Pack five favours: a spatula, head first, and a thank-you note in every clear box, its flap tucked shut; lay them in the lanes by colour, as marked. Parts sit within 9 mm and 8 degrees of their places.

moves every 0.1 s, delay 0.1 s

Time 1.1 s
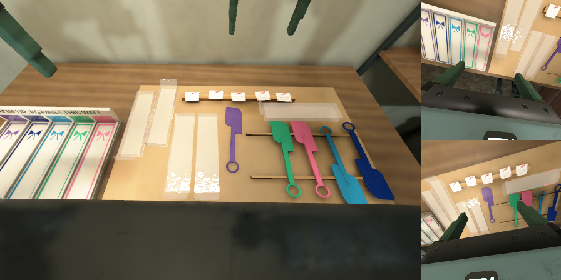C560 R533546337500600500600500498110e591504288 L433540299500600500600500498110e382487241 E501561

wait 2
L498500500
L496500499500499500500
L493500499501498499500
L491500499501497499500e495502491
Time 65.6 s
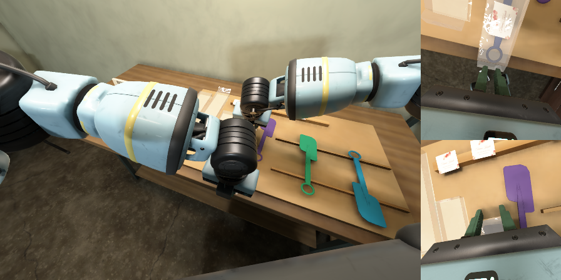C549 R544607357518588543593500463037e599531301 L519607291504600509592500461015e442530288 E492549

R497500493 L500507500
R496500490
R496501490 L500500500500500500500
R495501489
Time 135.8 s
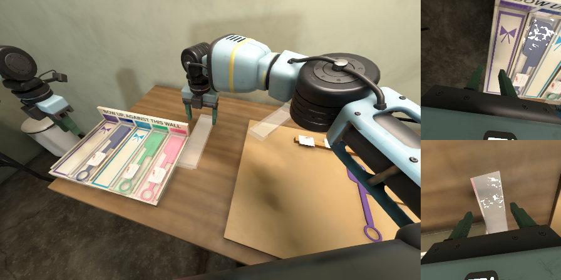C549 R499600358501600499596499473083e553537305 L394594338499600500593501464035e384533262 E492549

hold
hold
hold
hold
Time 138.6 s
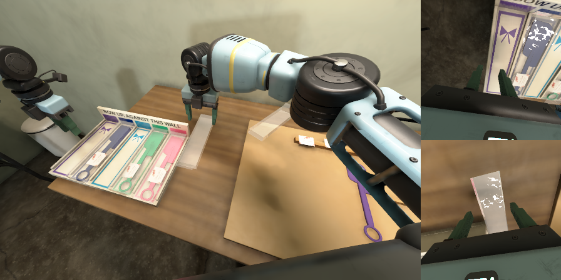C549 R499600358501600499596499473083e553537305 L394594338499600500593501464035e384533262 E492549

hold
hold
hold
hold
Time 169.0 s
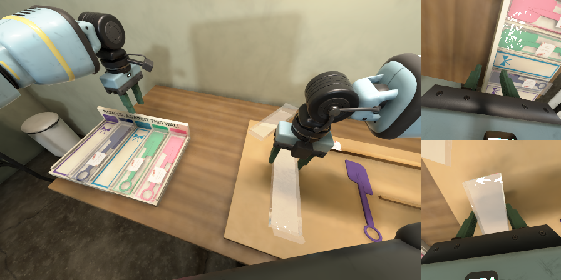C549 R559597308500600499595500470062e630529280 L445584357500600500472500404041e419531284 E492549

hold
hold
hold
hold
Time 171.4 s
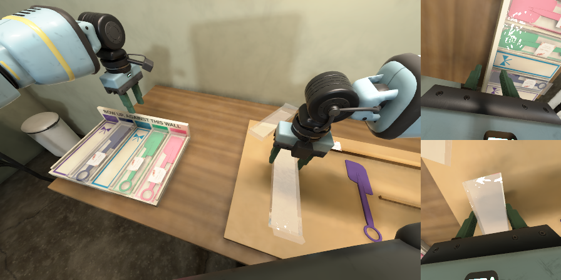C549 R559597308500600499595500470062e630529280 L445584357500600500472500404041e419531284 E492549

hold
hold
hold
hold
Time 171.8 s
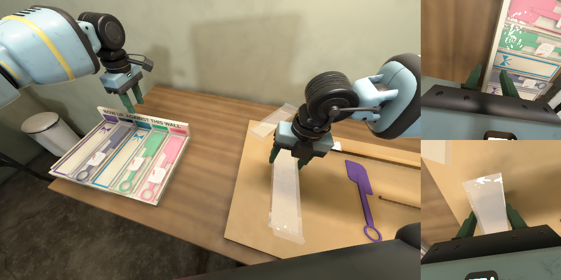C549 R559597308500600499595500470062e630529280 L445584357500600500472500404041e419531284 E492549

hold
hold
hold
hold
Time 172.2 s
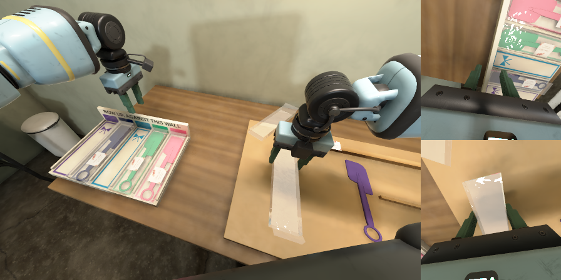C549 R559597308500600499595500470062e630529280 L445584357500600500472500404041e419531284 E492549

hold
hold
hold
hold
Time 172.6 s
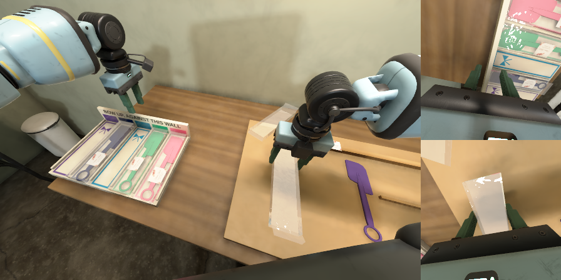C549 R559597308500600499595500470062e630529280 L445584357500600500472500404041e419531284 E492549

hold
hold
hold
hold
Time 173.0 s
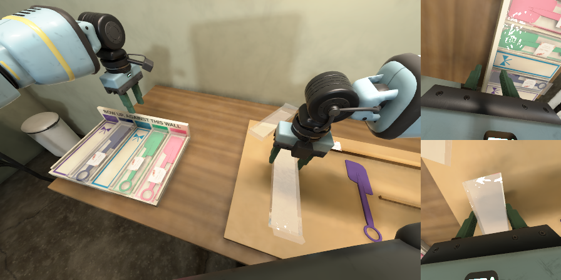C549 R559597308500600499595500470062e630529280 L445584357500600500472500404041e419531284 E492549

hold
hold
hold
hold
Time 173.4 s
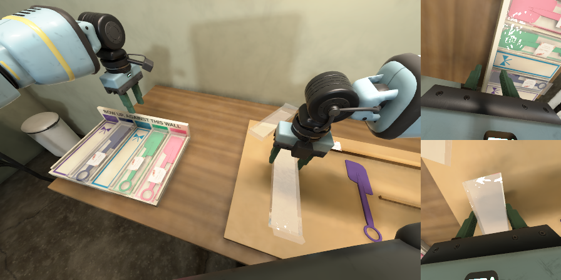C549 R559597308500600499595500470062e630529280 L445584357500600500472500404041e419531284 E492549

hold
hold
hold
hold
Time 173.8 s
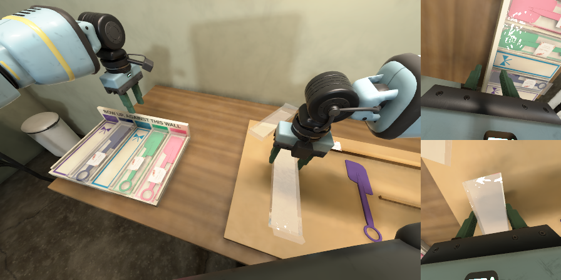C549 R559597308500600499595500470062e630529280 L445584357500600500472500404041e419531284 E492549

hold
hold
R500511500 L499512500500500500497
R500521500 L499524500
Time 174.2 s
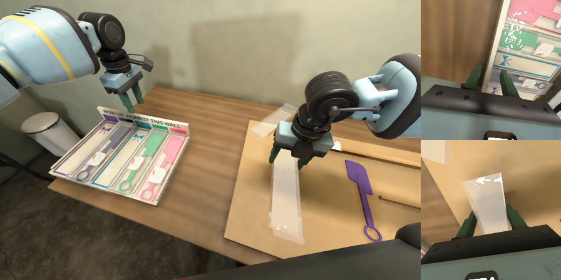C549 R559597308500600499595500470062e630529280 L445584357500600500472500404041e419531284 E492549

R500525500500500499500 L499529500500500500493
R500522500 L500525500
R500515500 L500517500
R501507500 L500508500
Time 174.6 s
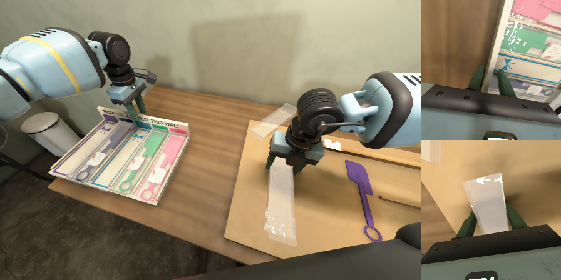C549 R559607308501600499595499470062e629533282 L445595357500600500472500404031e418536284 E492549

hold
hold
R500501500500500500512 L500500500501500500475
hold
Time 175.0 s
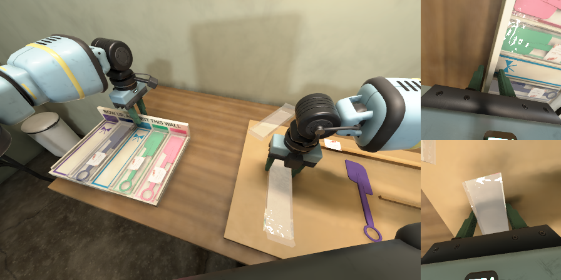C549 R559608308500600499595499470062e629534282 L445597357500600500472500404031e418538284 E492549

hold
hold
hold
hold
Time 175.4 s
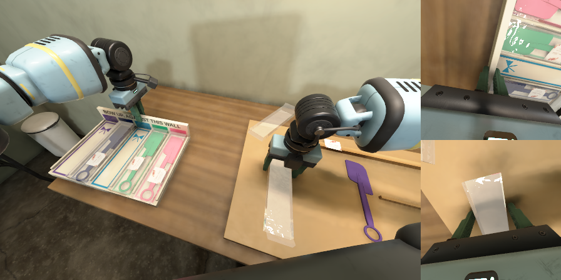C549 R559609308500600499595499470074e629534282 L445597357500600501472500404011e417537284 E492549

R500499500 L501500500
R500494500 L504500499
R500488500 L508500497500500500500
R500483500 L515500495
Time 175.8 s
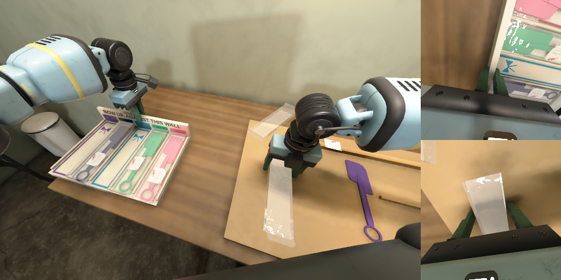C549 R559608308500600499595499470074e629534282 L445597357500600500472500404011e417538284 E492549

R501480501e501489497 L520500494500500500500
R501479504500501500500 L523500493
R500479508500503500500 L523500493
R500482516499506501500 L523500493500499500500e506495502
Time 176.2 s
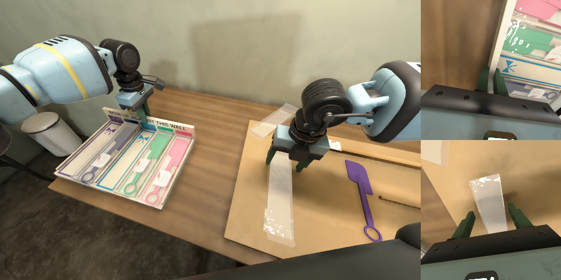C549 R559600309500600499595500469074e629530281 L451597355499600500470500405011e418537285 E492549

R501485524499508501503 L523500493
R502491530498509501500 L524500493500499500500
R501496533498510501500e488495510 L524500493
R501499534499511501500 L523500494
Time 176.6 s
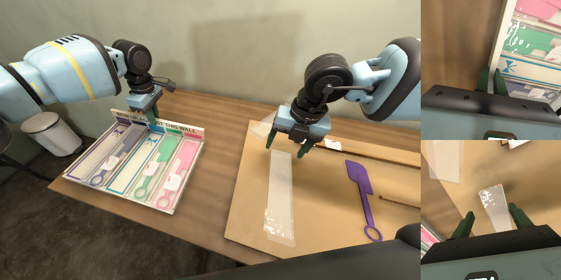C549 R560593319499600498591500459077e627528283 L460597352499600500469500405011e420536285 E492549

R501499535499511501500 L524500493500500499500
R501500535499511501500 L524500493
R501499535499511501504 L524500493
R501499533499511500500 L524500493
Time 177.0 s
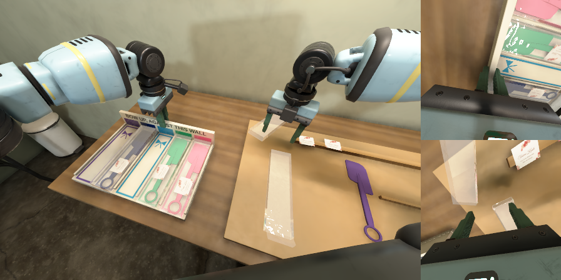C549 R560593335497600495582500443077e619528289 L469597349499600501468500405011e424536286 E492549

R501499531499510500500 L524500492
R500500528500509501500 L523500492500499499500
R501500525500508501500 L523500493e510498502
R501500521500506501500 L522500494e511496502
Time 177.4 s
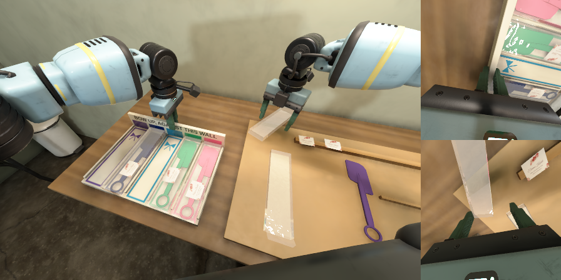C549 R560592347496600494574499433081e614529293 L477597346499600501468500405011e427536287 E492549

R500500518499505500500 L520500494
R500500515500505500500 L517500495
R500499511500504500500 L514500496500499499500
R501500506 L509500497
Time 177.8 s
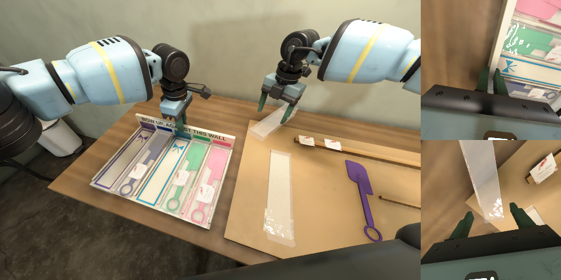C549 R560592355495600494568499427081e608530296 L484597344499600501468500405011e431534288 E492549

hold
hold
hold
hold
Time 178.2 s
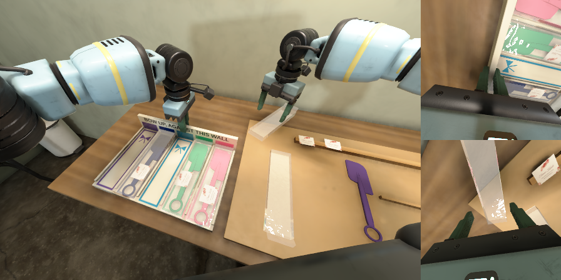C549 R560592357495600494567499426081e607530297 L486597343499600501467500406011e432535288 E492549

hold
R501500500
hold
hold
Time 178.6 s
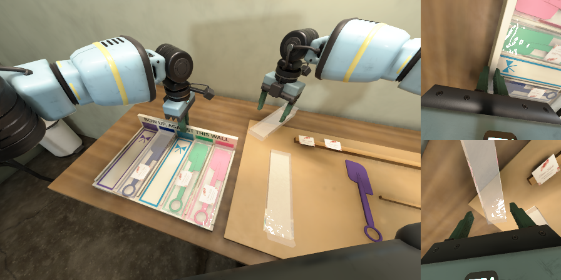C549 R561592357495600494567499426081e607530297 L486597343499600501467500406011e432535288 E492549

hold
R503508500499500499500 L503500499500499499510
R505517501498500498497e495504503
R505526501498500498500
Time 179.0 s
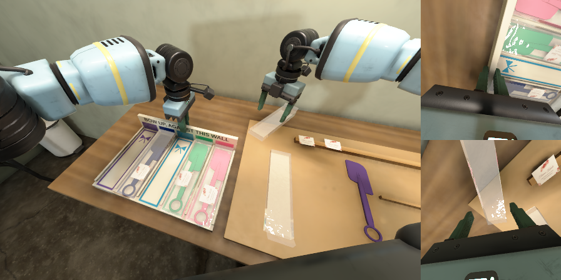C549 R561593357495600493567498426081e607531297 L486597343500600501467500406020e432535288 E492549

R503528501499499498500 L500500500500499500509
R502526500
R500519500 L500500500500500500509
R500512500500500500496
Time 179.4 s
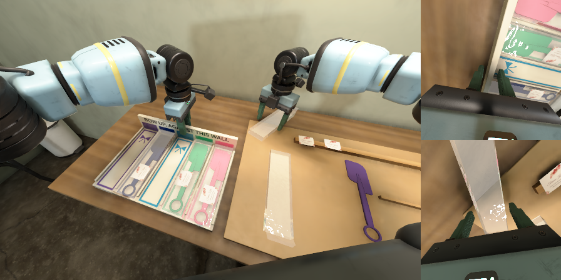C549 R563605357498600491567495426078e605535299 L486597343500600501468500405030e432535288 E492549

R500506500500500500482
hold
hold
hold
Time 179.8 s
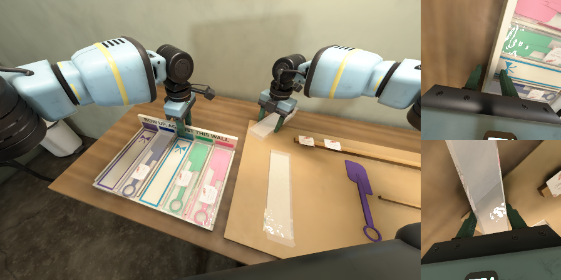C549 R563608357498600491567495426062e605537299 L486597343500600501468501405039e432535288 E492549

R500499499500501500497 L500498500
R499491495 L499489500
R497481489502502500500 L499479500
R496472481505507498500 L499472499500497500500
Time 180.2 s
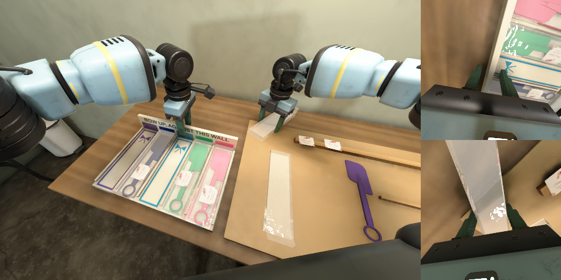C549 R562607356498600491567495426062e606536298 L486595343500600500468500405039e432534288 E492549

R498470474506513497500 L500472496500492500500
R501478472504520498500e520481485 L504481492500483500500
R505490474502527499500 L507493488500475500500e498490498
R507498477501531500500 L508500487500471500500
